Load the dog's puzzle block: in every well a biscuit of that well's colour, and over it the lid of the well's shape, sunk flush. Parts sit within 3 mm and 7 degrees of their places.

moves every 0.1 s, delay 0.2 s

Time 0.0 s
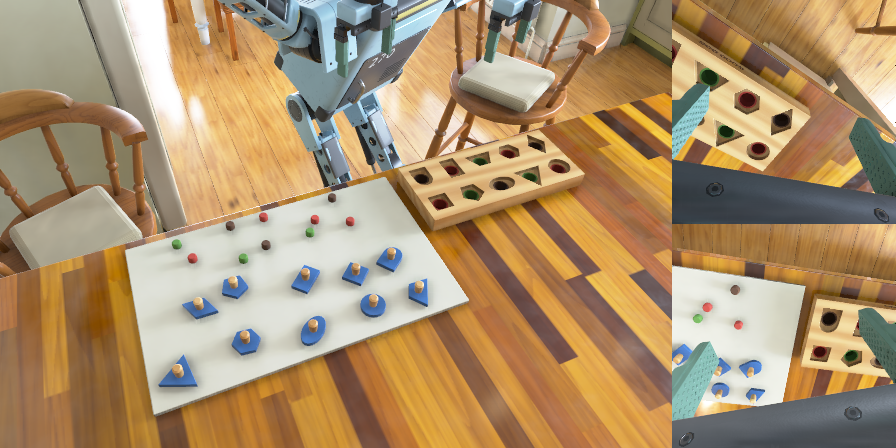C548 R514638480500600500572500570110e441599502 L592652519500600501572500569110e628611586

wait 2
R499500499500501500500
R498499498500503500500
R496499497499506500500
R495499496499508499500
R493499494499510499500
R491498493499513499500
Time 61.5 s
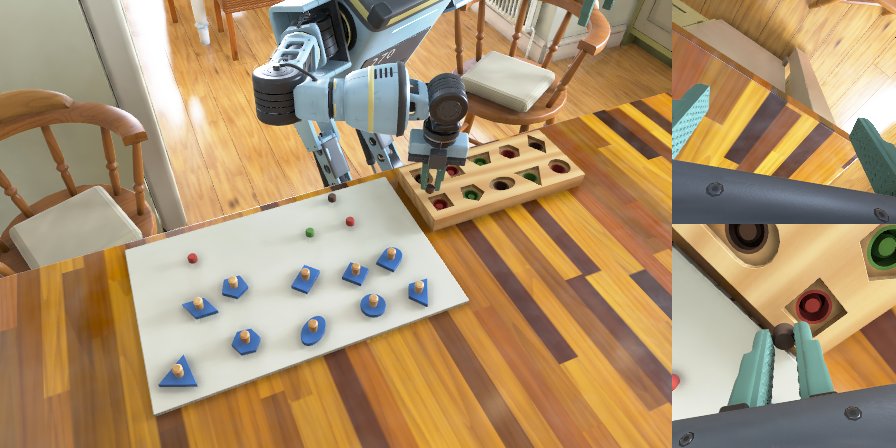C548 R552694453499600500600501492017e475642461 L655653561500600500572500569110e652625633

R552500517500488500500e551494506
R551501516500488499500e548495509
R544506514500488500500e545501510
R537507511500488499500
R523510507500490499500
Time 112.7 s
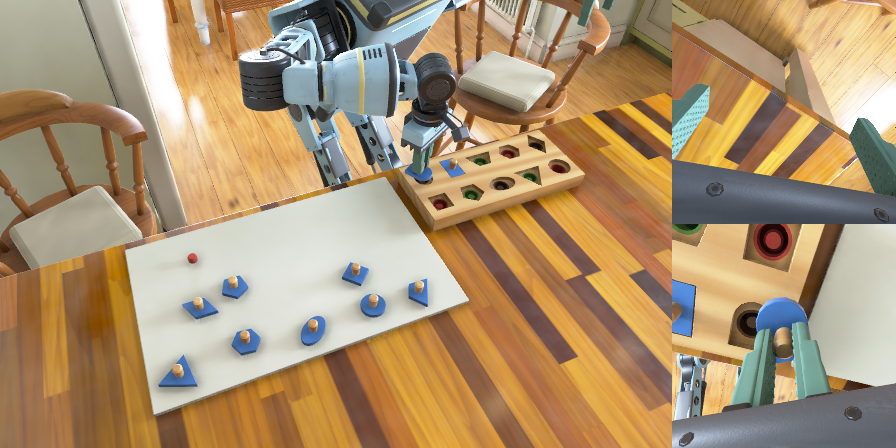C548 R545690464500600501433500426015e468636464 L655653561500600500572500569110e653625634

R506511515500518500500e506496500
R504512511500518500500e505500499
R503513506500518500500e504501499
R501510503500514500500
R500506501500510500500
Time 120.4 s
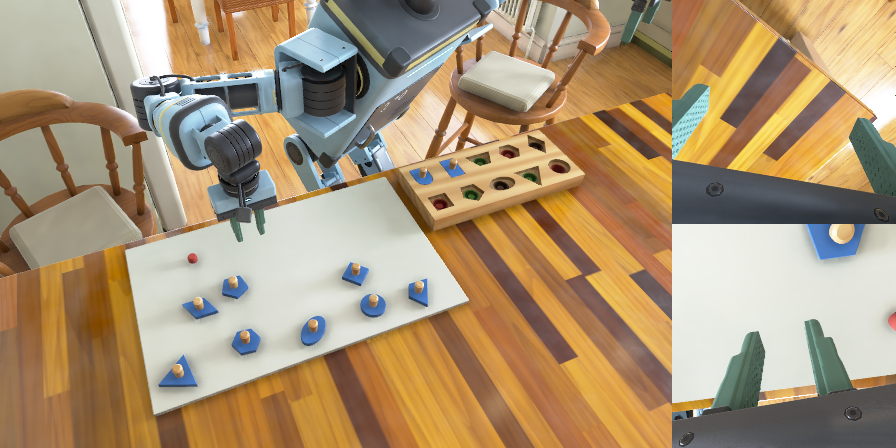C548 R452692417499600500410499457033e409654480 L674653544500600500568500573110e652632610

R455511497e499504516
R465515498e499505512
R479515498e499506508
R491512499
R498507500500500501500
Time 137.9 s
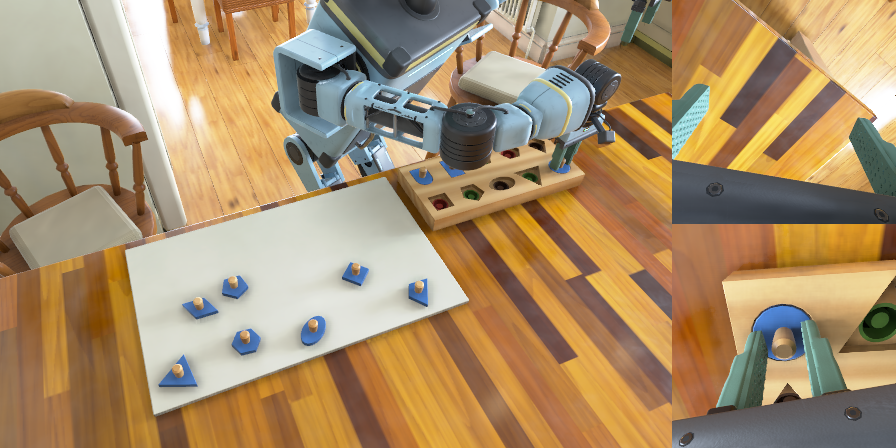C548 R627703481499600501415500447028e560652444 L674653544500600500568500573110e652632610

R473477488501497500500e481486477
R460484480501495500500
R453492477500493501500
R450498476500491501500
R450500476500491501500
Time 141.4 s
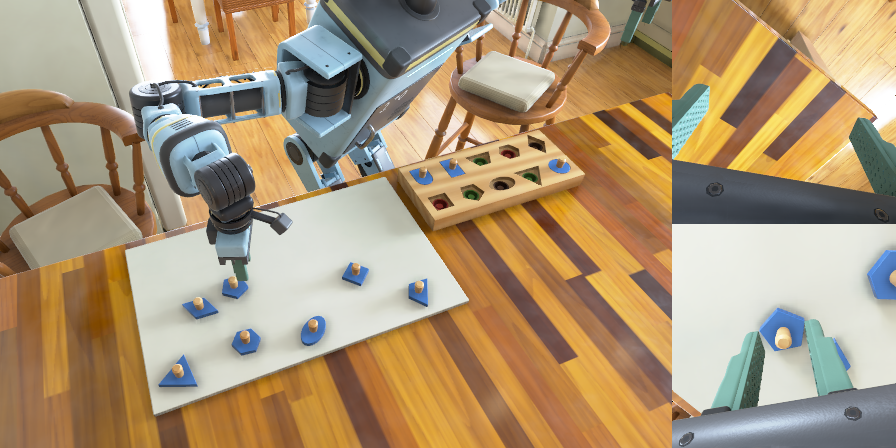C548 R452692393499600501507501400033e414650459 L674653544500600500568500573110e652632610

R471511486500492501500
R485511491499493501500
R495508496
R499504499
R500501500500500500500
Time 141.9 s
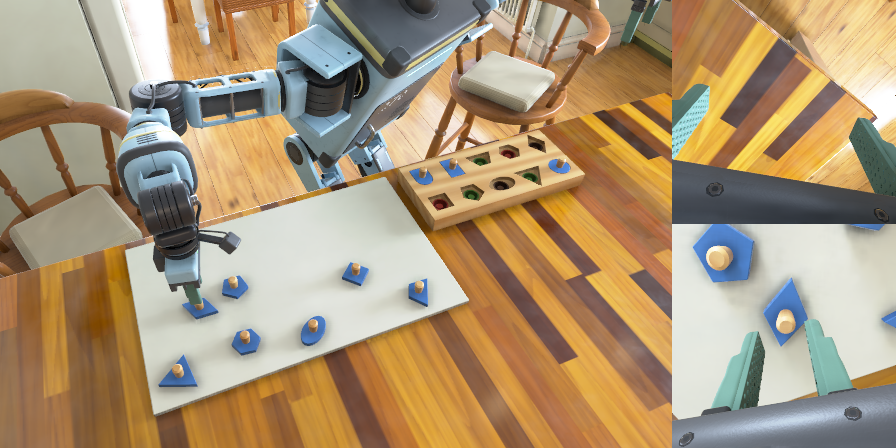C548 R437697385499600500521500402033e415650459 L674653544500600500568500573110e652632610

hold
hold
R501509501
R501517501
R500518501e499505501
R500516500
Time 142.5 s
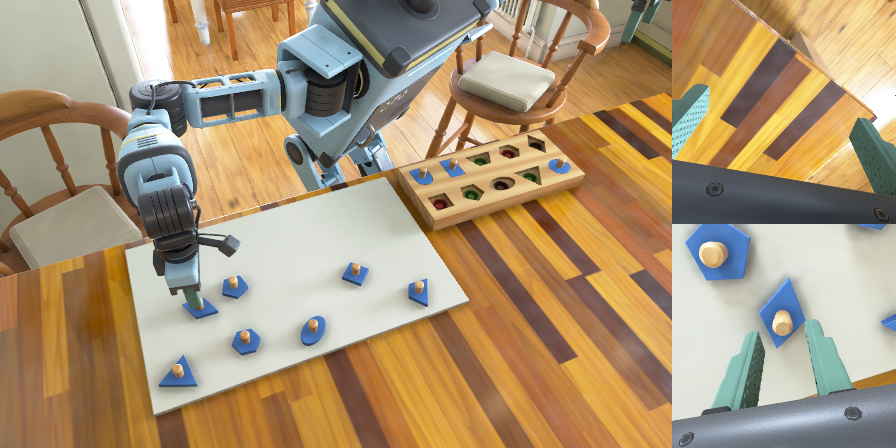C548 R437700385499600500521500402033e414650460 L674653544500600500568500573110e652632610

R500511500
R500506500
hold
R500501500
R500500500500500500476
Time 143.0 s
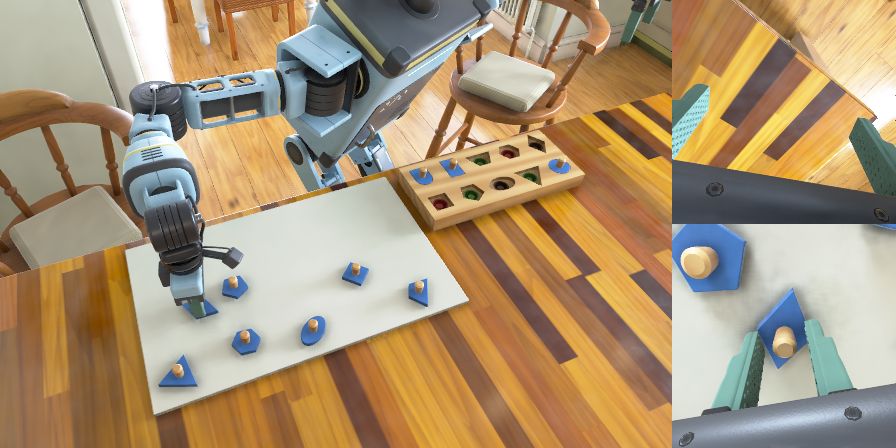C548 R436706386499600500521500402033e414652460 L674653544500600500568500573110e652632610

hold
hold
hold
R500499500
R500493500
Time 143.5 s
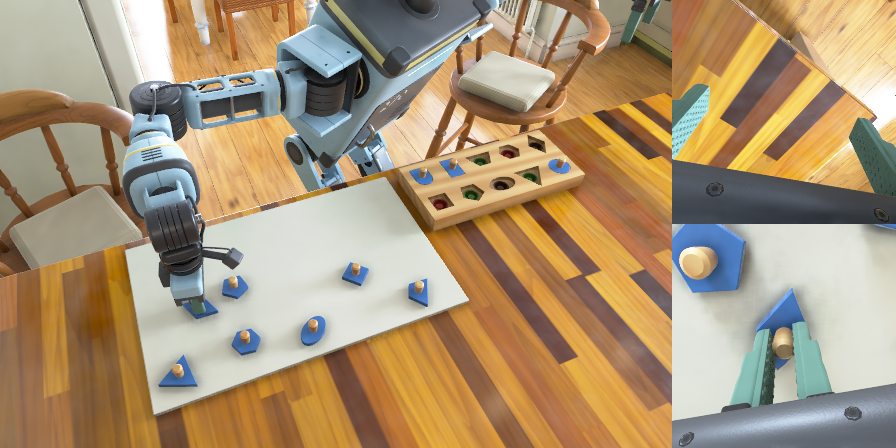C548 R436706386499600500521500402015e414652460 L674653544500600500568500573110e652632610

R501485500500500500494
R505474502500501500500
R512466505500503500500e501498498
R526468511501505500500e502498496
R540476517501506500500e502488499
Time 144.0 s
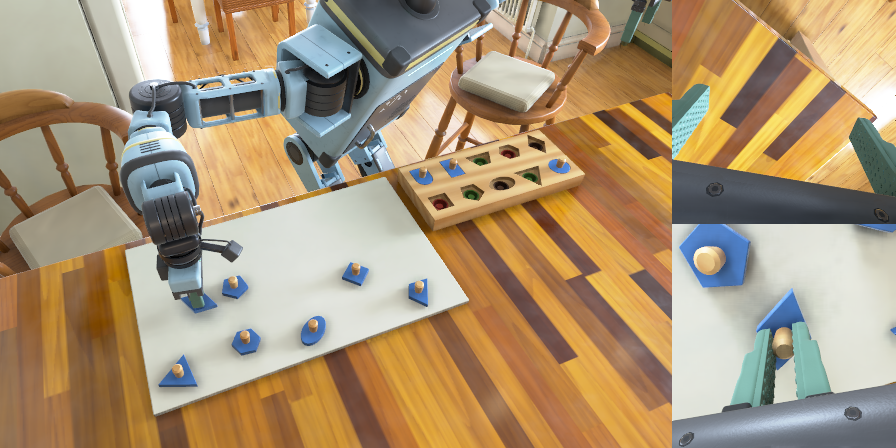C548 R438697386499600499520500402015e414650460 L674653544500600500568500573110e652632610

R547486520500506500500
R550494522500507500500
R551499523501507500500
R551500523501507500500
R551500523501507499500e509506480
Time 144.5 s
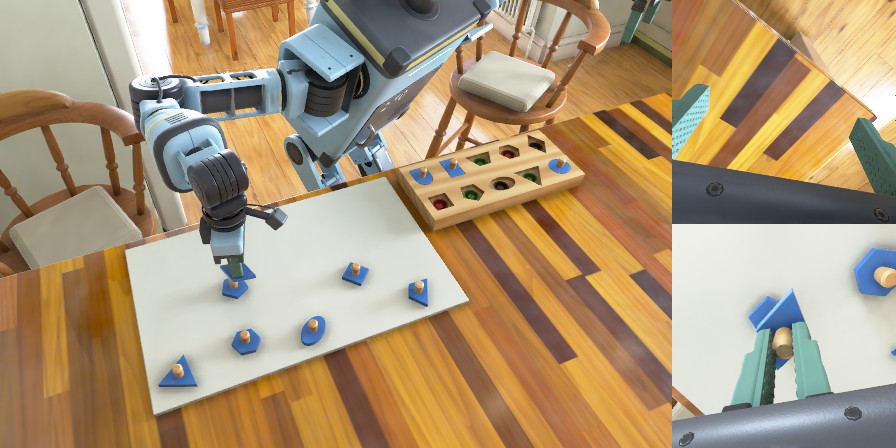C548 R461688396498600499508500400015e416646457 L674653544500600500568500573110e652632610

R550500524500507499500
R550500524500507500500
R549500525501507500500
R549500525501507500500
R549500526500507500500
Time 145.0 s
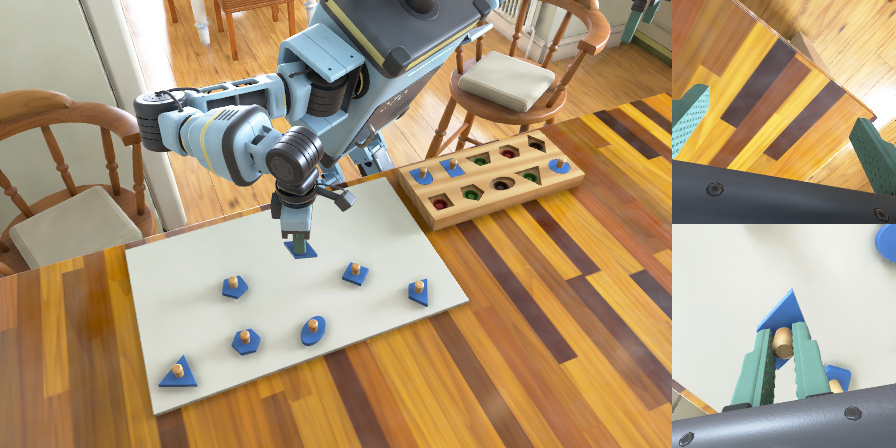C548 R489689410498600500495500400015e424649443 L674653544500600500568500573110e652632610

R549500526500507500500
R549500527500507500500
R548500527500507500500
R548500527500507500500e556513464
R547500528500507500500e559510469
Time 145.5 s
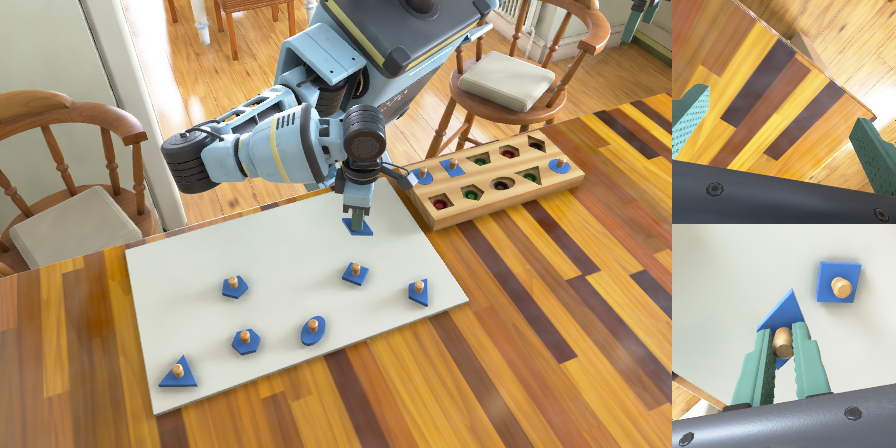C548 R516689424498600500482500402015e446658421 L674653544500600500568500573110e652632610

R547499529500507500500e562503475
R547500530501507500500e560495481
R547500530500507499500e558483488
R546501530500508499500e555478493
R546499530500508499500e558481498
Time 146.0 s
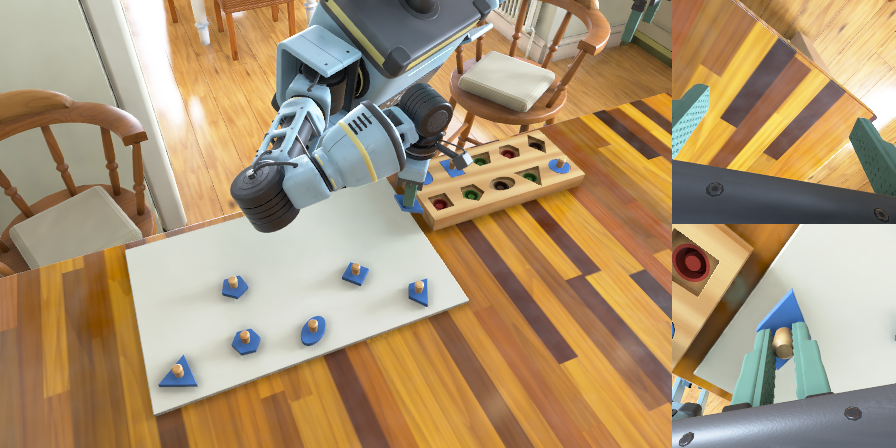C548 R542689440498600501470500405015e479657409 L674653544500600500568500573110e652632610

R546500531500507500500e561488502
R546500532500507499500
R545500532500507499500
R545500532500507499500
R545500533500507499500
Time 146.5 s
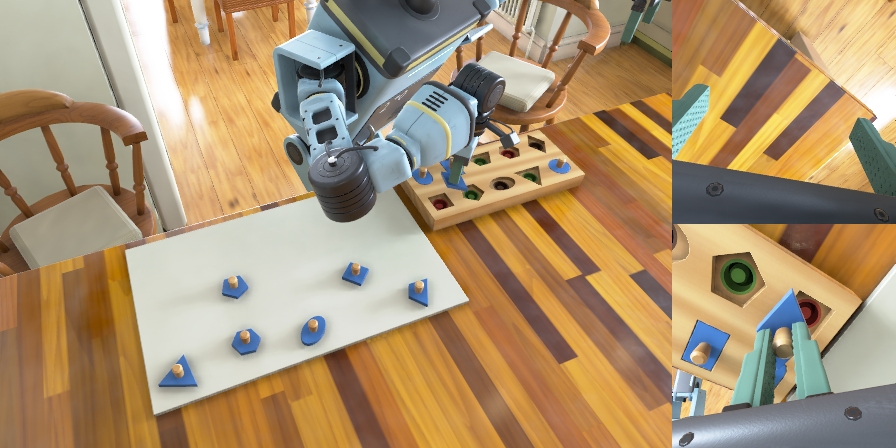C548 R567689458499600501457500410015e512650411 L674653544500600500568500573110e652632610

R544500534500507499500
R543500534500506499500
R543500534500506499500
R543500535500507499500
R543500535500507500500
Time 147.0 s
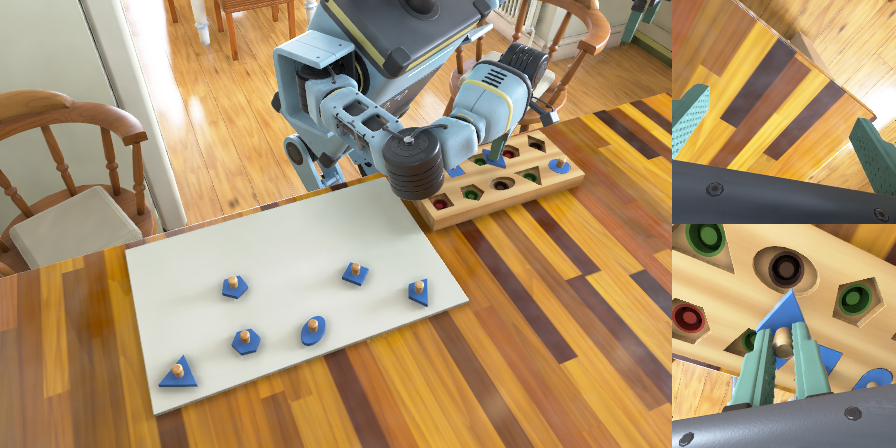C548 R591689477499600501446500416015e540647424 L674653544500600500568500573110e652632610

R543502535500507499500e536493537
R541505535500507499500
R534512530500507499500
R526518523501506499500
R515518512501505499500
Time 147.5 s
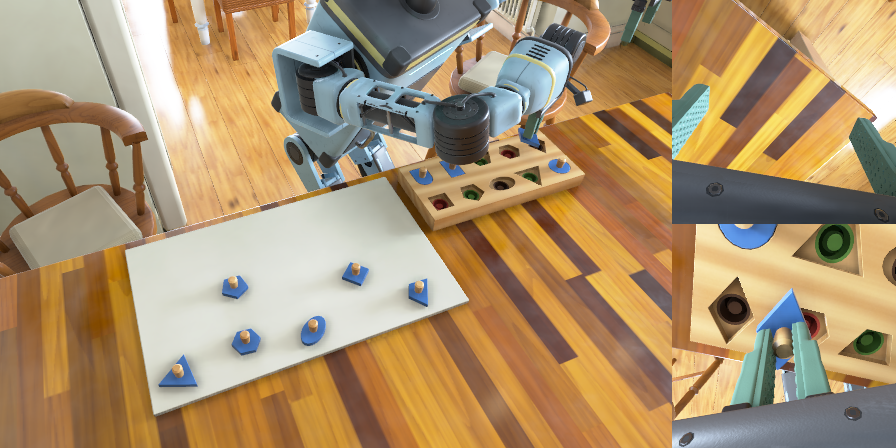C548 R612690494499600501436500423015e557645441 L674653544500600500568500573110e652632610

R506514504500504499500
R501508500
hold
hold
hold
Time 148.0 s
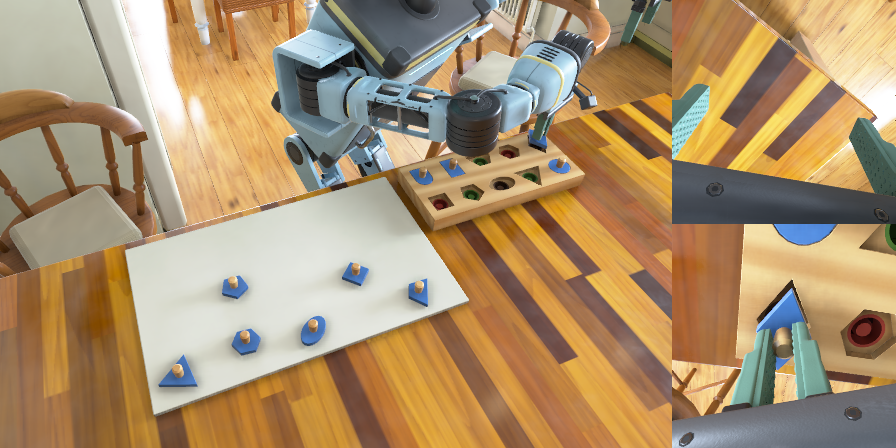C548 R619698501500600502430501429015e562649449 L674653544500600500568500573110e652632610

R501503499
R501506499500501501500
R501507499
R500507500
R500507500
R500507500
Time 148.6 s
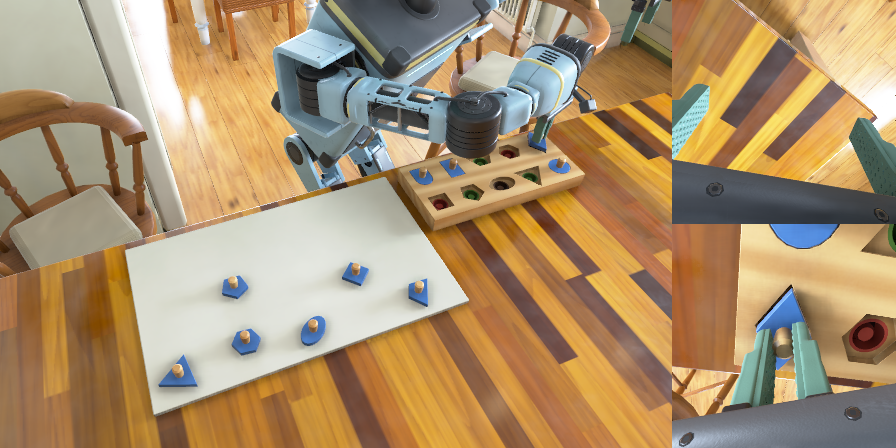C548 R619700501499600502429500430015e562650449 L674653544500600500568500573110e652632610

hold
hold
hold
R500501500500500500513
hold
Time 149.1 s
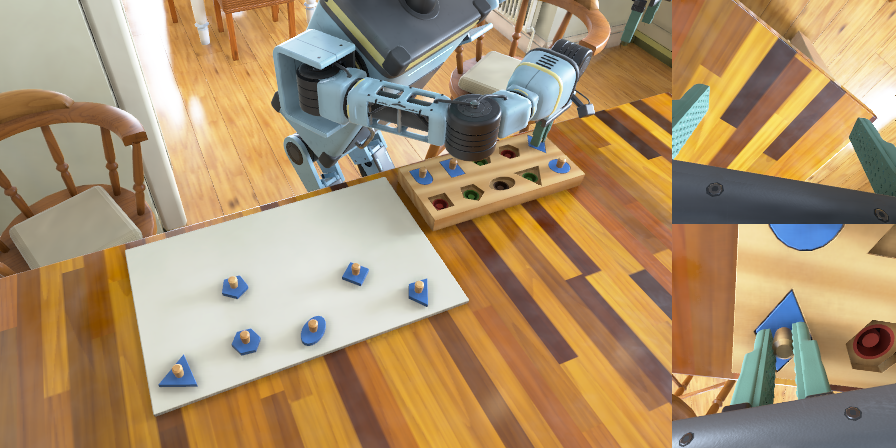C548 R619702501499600502429500430015e562651448 L674653544500600500568500573110e652632610

hold
hold
R500493500
R500482500
R492477494500500500505
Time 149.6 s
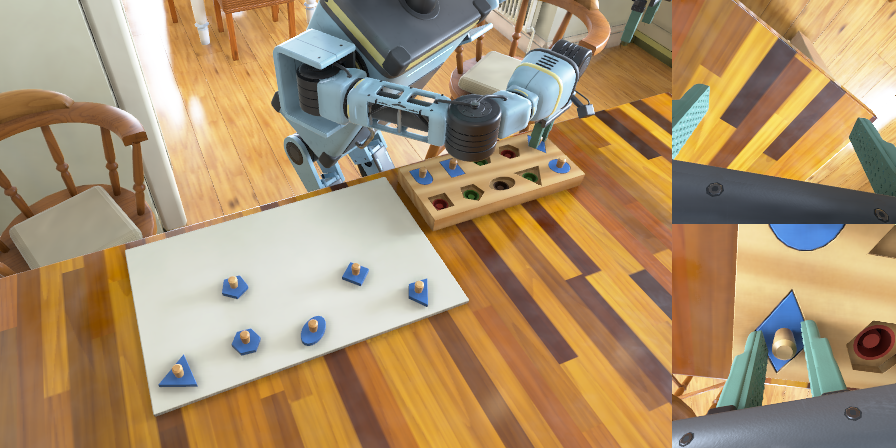C548 R619701501499600502429500430028e562651448 L674653544500600500568500573110e652632610

R478479483
R466485472
R460492467500499500500
R458498466
R458500466500499501500
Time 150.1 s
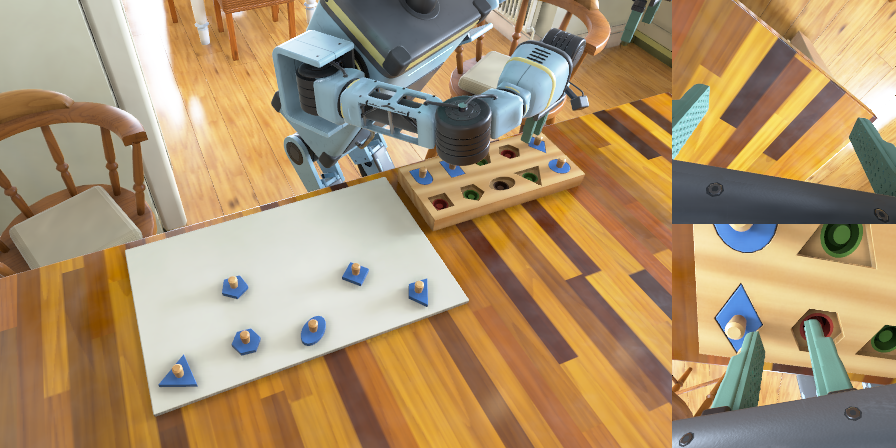C548 R607692490500600501429501429033e552646436 L674653544500600500568500573110e652632610

R458500466
R458501466501499501500
R458501466
R459500466500499501500
R459500467
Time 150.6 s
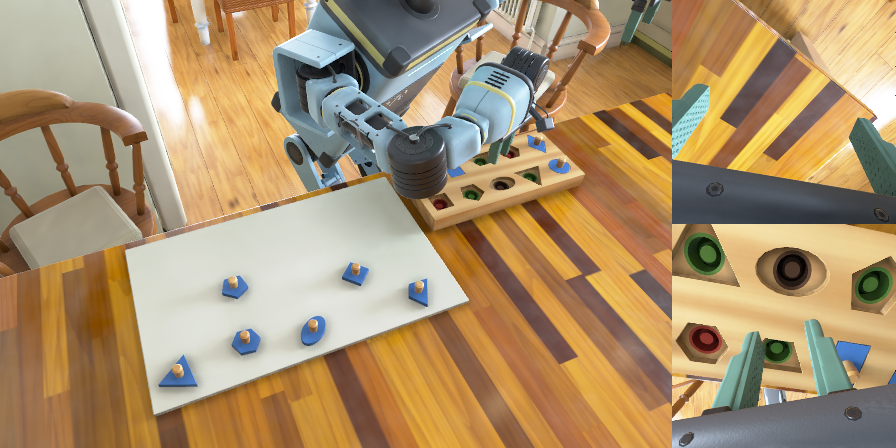C548 R586692473499600502430501428033e534648421 L674653544500600500568500573110e652632610

R459500467
R459500466500499500500
R459500466e442504490
R458500466e441502495
R459500467500499501500e441503499
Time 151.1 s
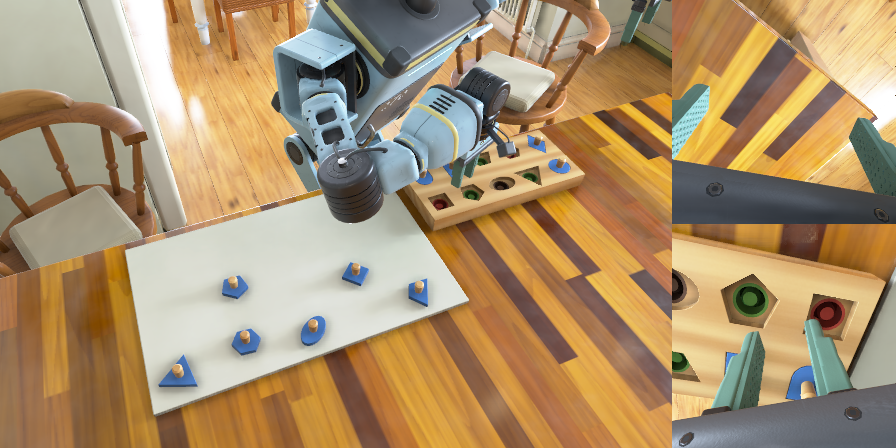C548 R561692452500600501431501427033e499652409 L674653544500600500568500573110e652632610

R459500467
R459500466
R459500466500499500500
R459500467
R459500467
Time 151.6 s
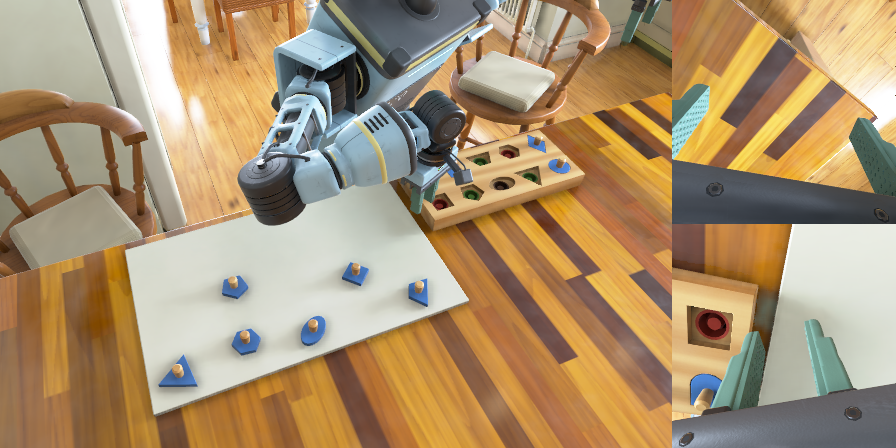C548 R539692434499600501433501426033e467655412 L674653544500600500568500573110e652632610

R460500466
R460500466500499500500
R459501466
R459500466
R459500466499499500500
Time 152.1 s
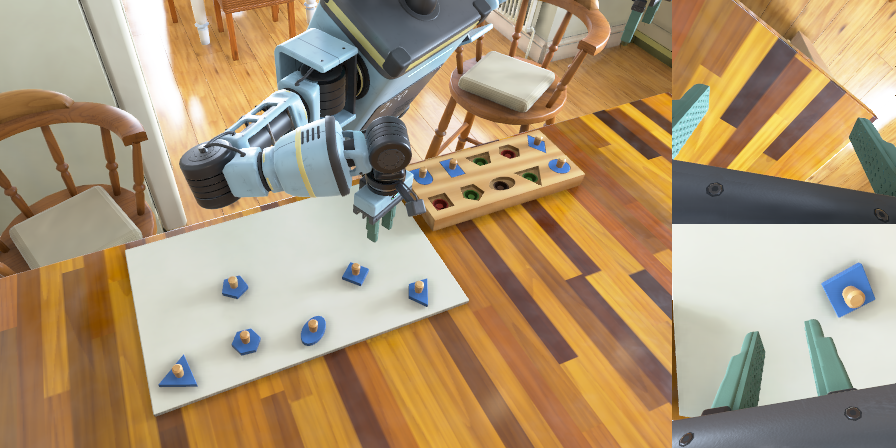C548 R516692415499600501433501425033e442656424 L674653544500600500568500573110e652632610

R460500466
R460500466
R459501466500499500500e485503514
R459501466
R459500466499499500500
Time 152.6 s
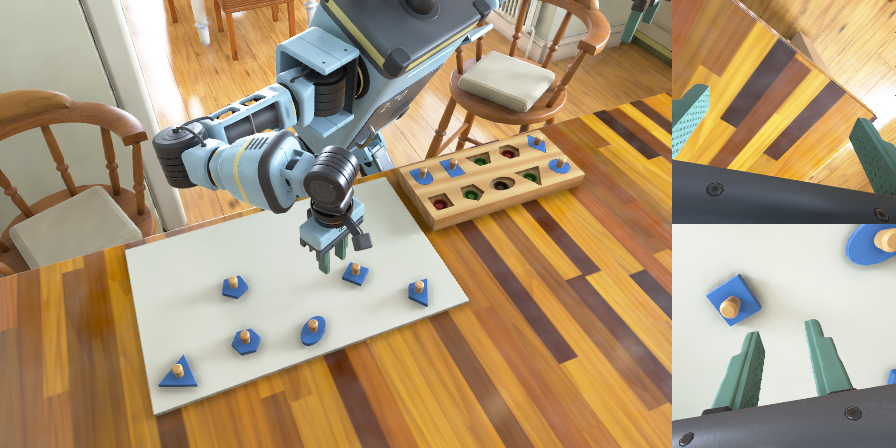C548 R494692396499600501434500425033e430656435 L674653544500600500568500573110e652632610

R459500467499499501500
R460500466
R460502465
R463505468499499500500
R468509473e502502497
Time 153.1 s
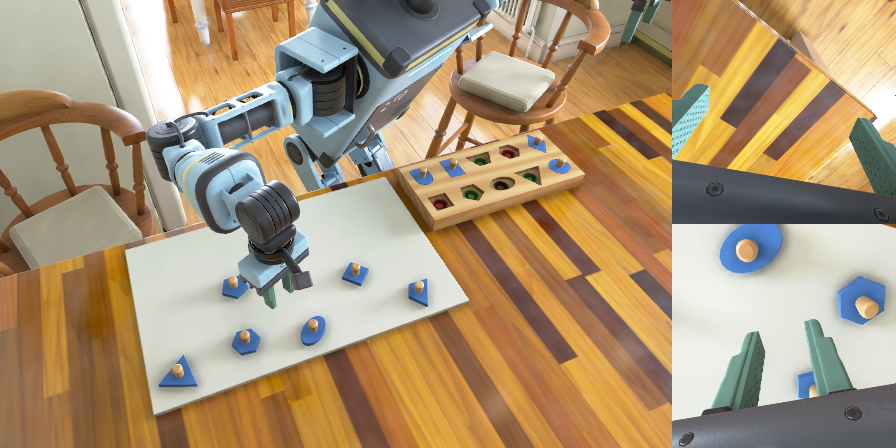C548 R471692377499600501435500424033e427656438 L674653544500600500568500573110e652632610

R477511480e502505497
R489511489e501503499
R496508495e500500500
R499504499
hold
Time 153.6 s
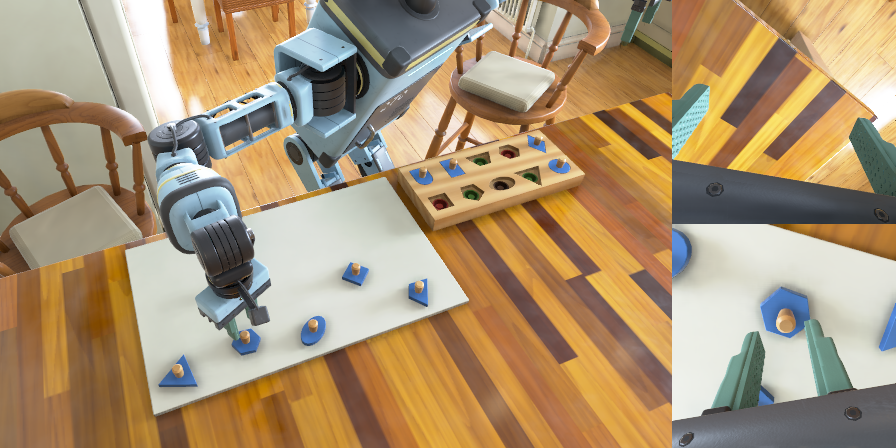C548 R460697368499600500436500423033e428657437 L674653544500600500568500573110e652632610

R500500500500499500500
R500500500
hold
hold
R501509500
R501517501
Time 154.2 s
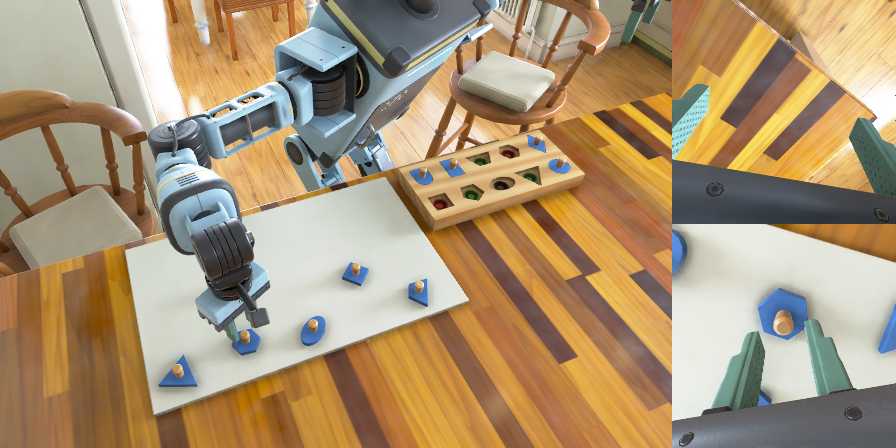C548 R460698368499600500437499423033e428657437 L674653544500600500568500573110e652632610

R500519501
R500516500
R500511500
R500506500
hold
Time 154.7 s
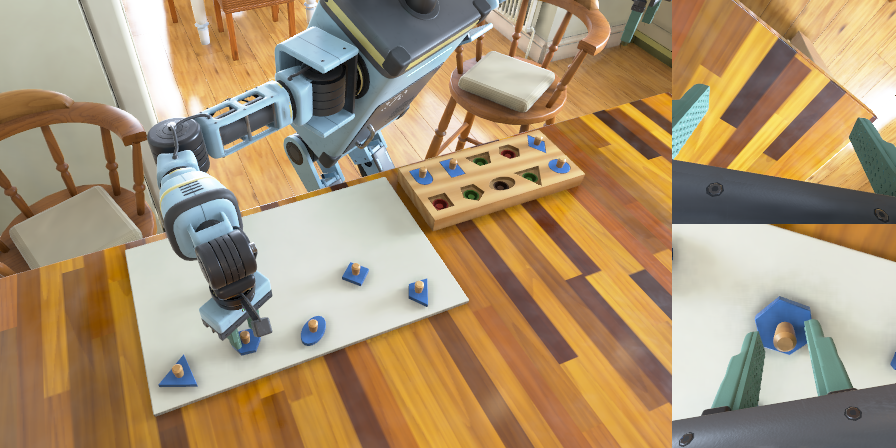C548 R460705368499600500437499423033e427657438 L674653544500600500568500573110e652632610

hold
R500500500500500500476
hold
hold
hold
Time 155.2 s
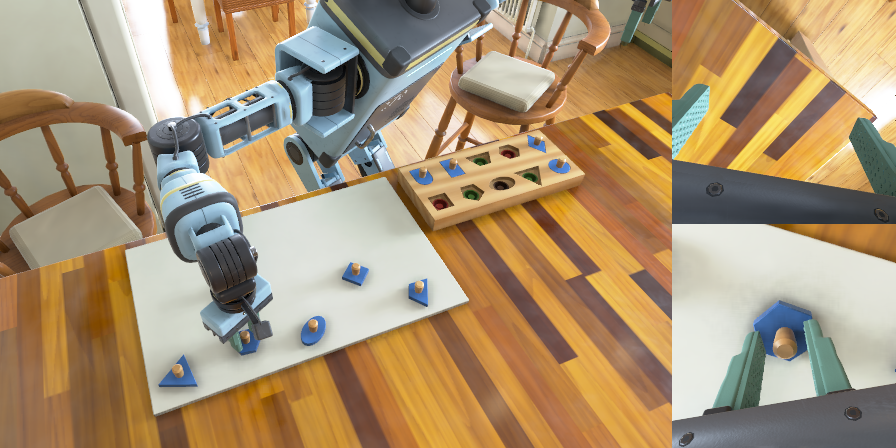C548 R460706368499600500437500423017e427657438 L674653544500600500568500573110e652632610

R500499500
R500493500
R501485500500500500493
R504475503
R509466508
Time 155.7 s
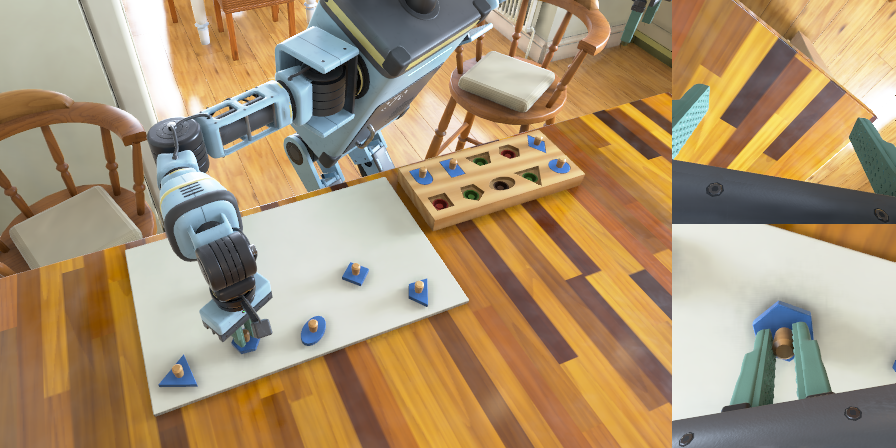C548 R460703368499600500437500423015e427656438 L674653544500600500568500573110e652632610

R520467518
R531474528500499500500
R537485534e498503502
R540494535501499500500e501503499
R541499536e503502496
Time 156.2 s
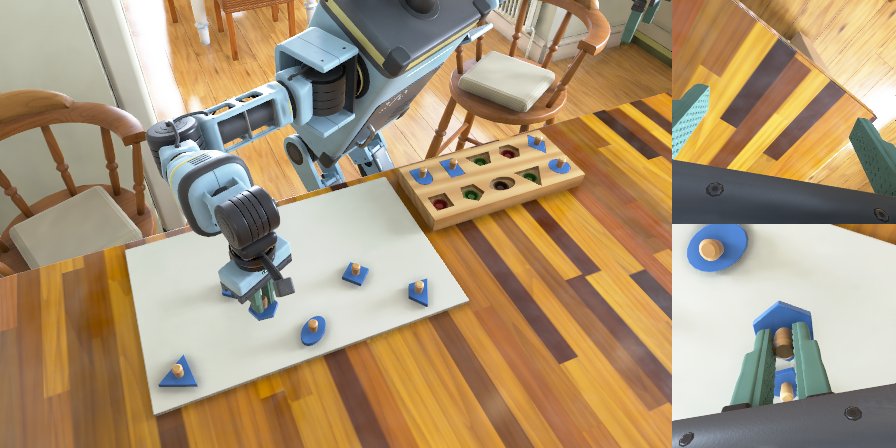C548 R473689380499600499437499422015e427656438 L674653544500600500568500573110e652632610

R541501536
R541500536501499500500
R542501537
R542501537
R542500536501499499500
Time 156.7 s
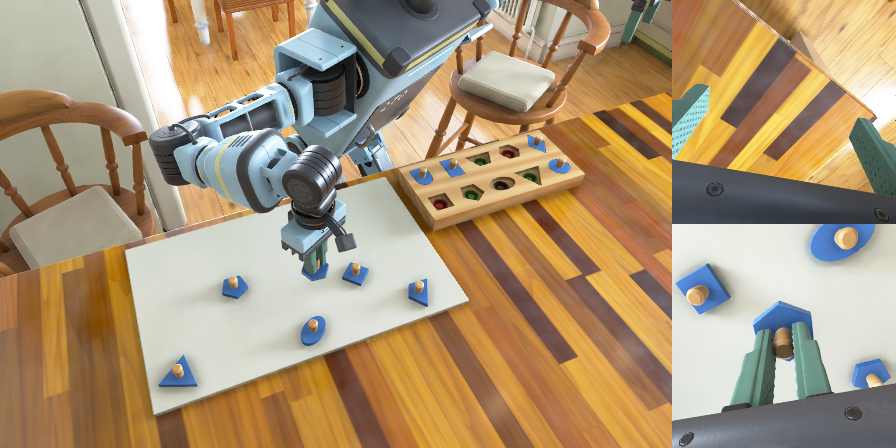C548 R495689399498600500438499421015e431656434 L674653544500600500568500573110e652632610

R542500536
R541500536
R541500536500499500500
R541500536
R541500536501499500500e543496475
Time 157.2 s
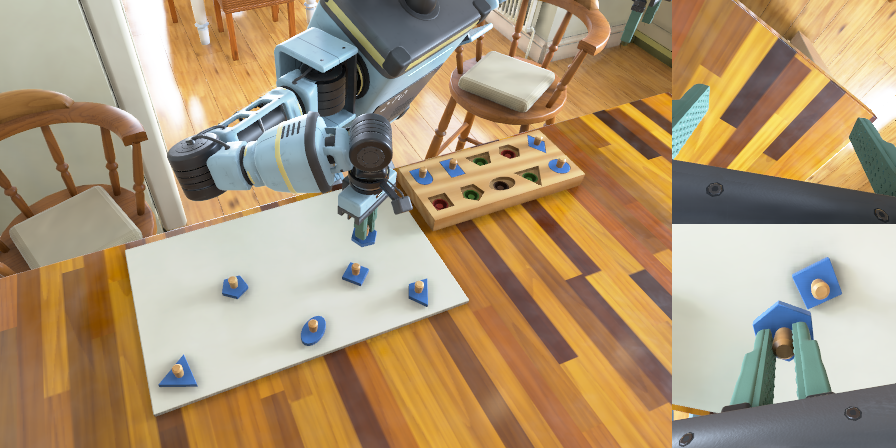C548 R516689417499600500439500421015e440655425 L674653544500600500568500573110e652632610

R541500536e547493477
R541500535e552492480
R540500536500499500500
R541499536
R541500535
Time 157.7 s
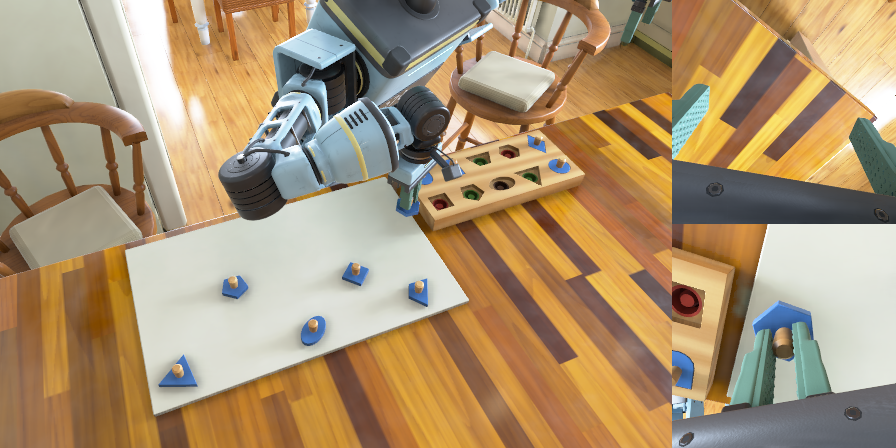C548 R540689440499600501441500419015e471653411 L674653544500600500568500573110e652632610

R541500535500499499500e561493497
R541500536e560490502
R541500536
R541500535
R541500535500499500500
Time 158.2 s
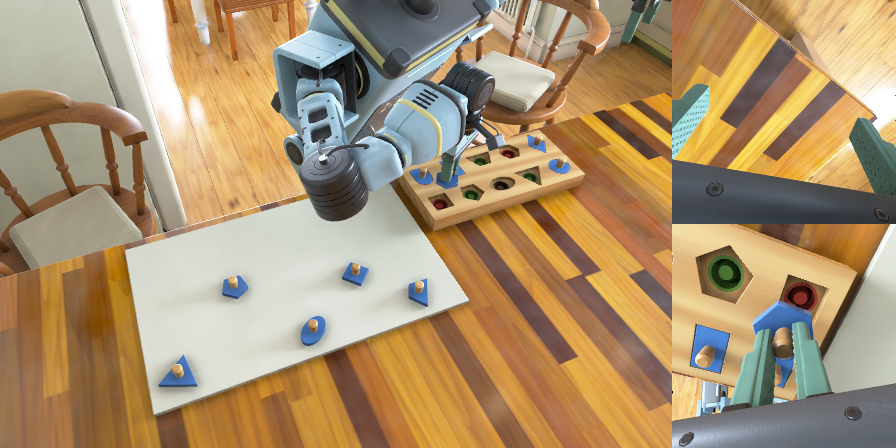C548 R563689460499600501442501419015e505649410 L674653544500600500568500573110e652632610

R541500535
R541500536500499499500
R541500536501499499500
R541502536e544494529
R540506534500499499500
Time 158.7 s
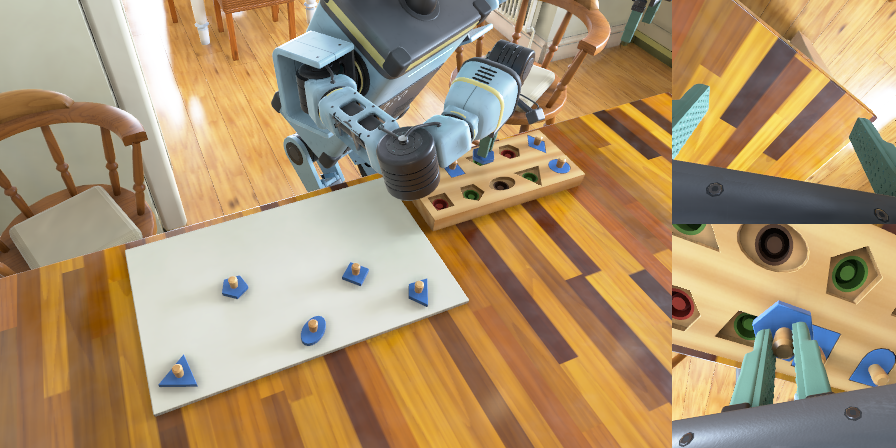C548 R585689480499600502443501418015e535646421 L674653544500600500568500573110e652632610

R534512529
R525518522500499499500
R514518512
R506514504
R501507500
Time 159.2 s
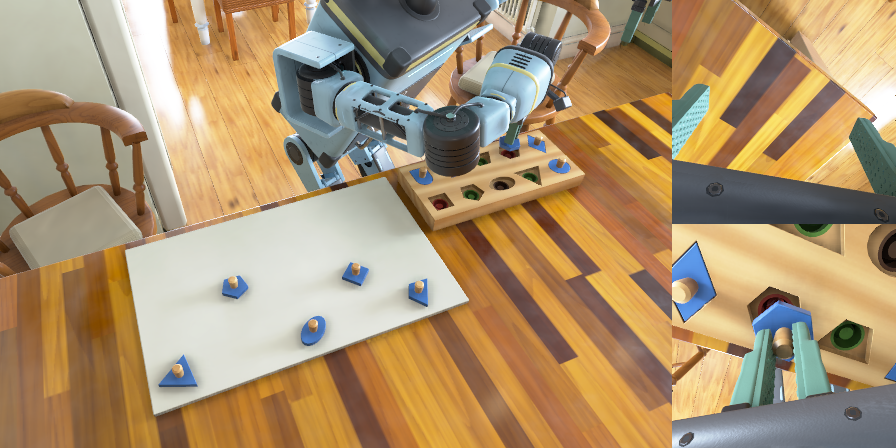C548 R601695494500600502444501417015e551648434 L674653544500600500568500573110e652632610

hold
hold
R500500500
R500501500
R501503499
R501506499500499500500
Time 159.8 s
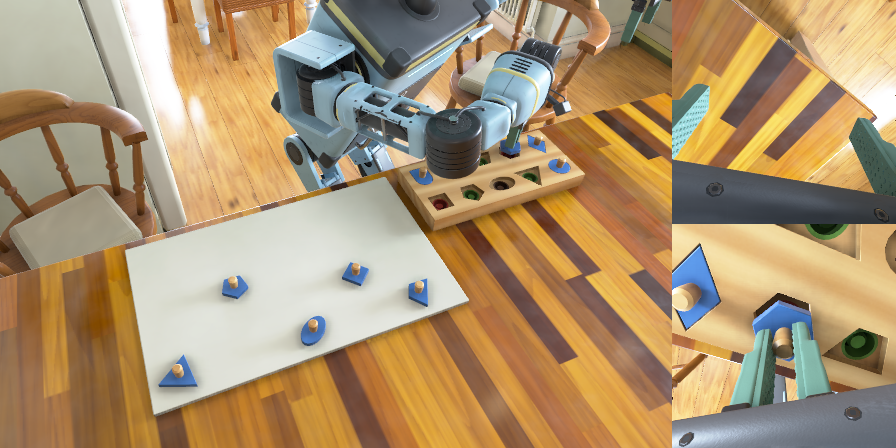C548 R601697494500600502444502417015e551649434 L674653544500600500568500573110e652632610

R500508500
R500508500
R500508500
R500507500
hold
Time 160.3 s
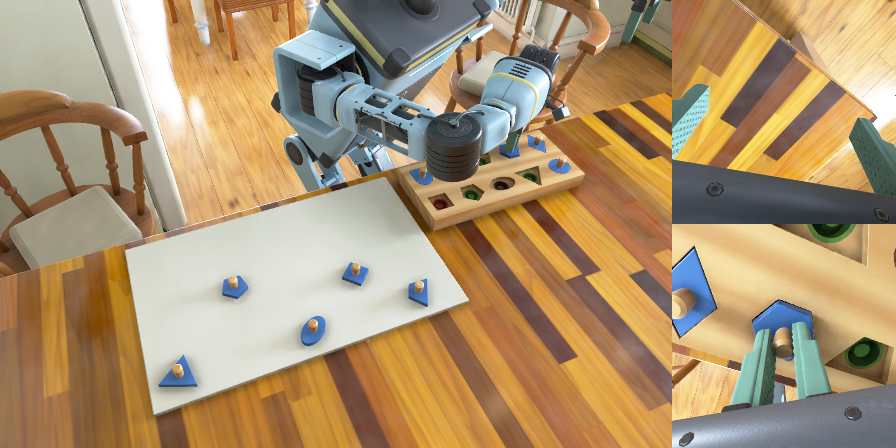C548 R602701494500600502445502416015e551651434 L674653544500600500568500573110e652632610

hold
R500501499500500500513
hold
hold
hold
R500498500
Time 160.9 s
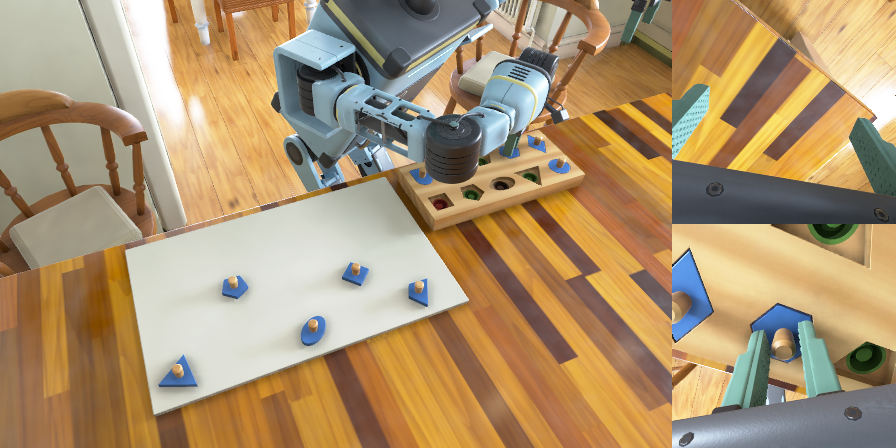C548 R602702494500600502445502416028e551652434 L674653544500600500568500573110e652632610

R500488501
R498478499500500500505
R485477488
R471481476501499501500
R463489469501498501500
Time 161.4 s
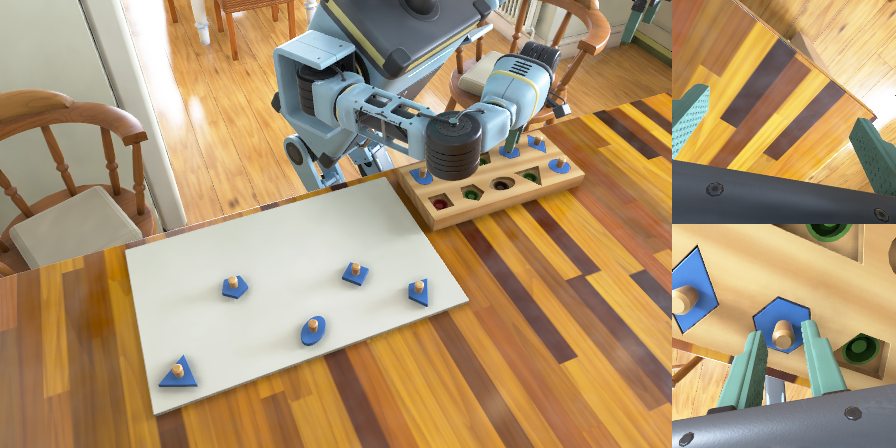C548 R601696493500600502445502416033e549648432 L674653544500600500568500573110e652632610

R460496466500497500500
R458500466
R458500467500498501500
R459500466500497501500
R459500466500497501500
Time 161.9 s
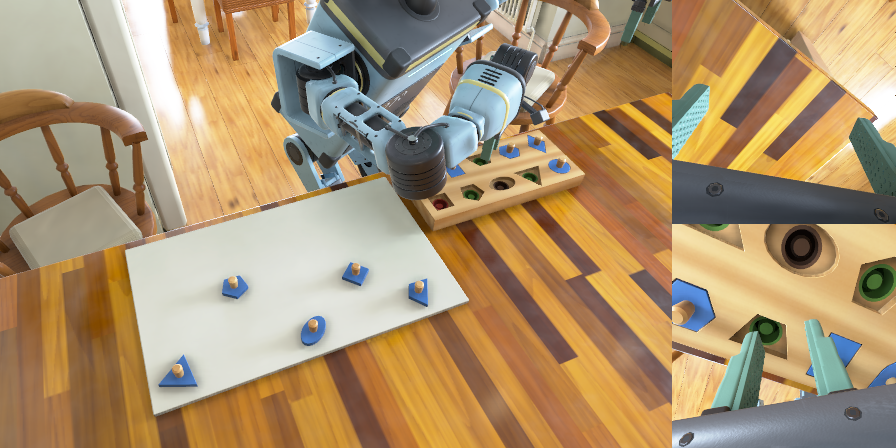C548 R580692475500600502448502415033e526649416 L674653544500600500568500573110e652632610

R459500466500497501500e443502484
R459500466
R459500466500498500500
R459500466500497500500
R459500466500497501500
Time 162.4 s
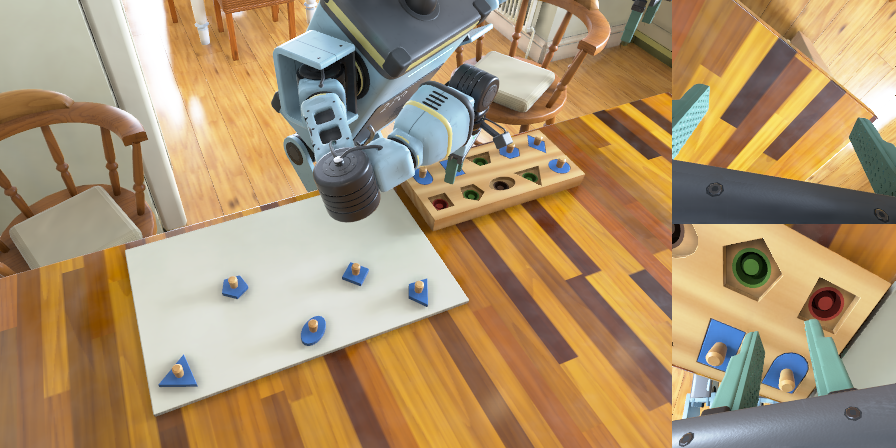C548 R557692456500600502452502412033e494652408 L674653544500600500568500573110e652632610

R459500466500498501500
R460500467500498500500
R460500466500497500500
R459500466
R459500466500498500500
